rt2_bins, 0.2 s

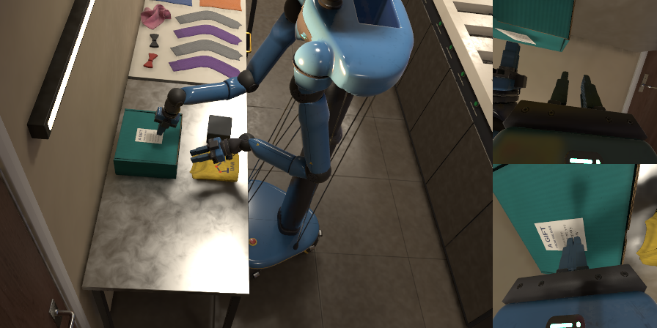R 586 0 141, 31 1 -95, -95 -1 -31, 1. L 430 159 189, 93 16 -34, -17 99 0, 26. Base. Camera 399 1313 1653, -10 -61 -79, -99 -1 13

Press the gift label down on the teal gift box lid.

0 131 128 124 127 150 128 240 128 128 128 128 128 128 184 128 128 128
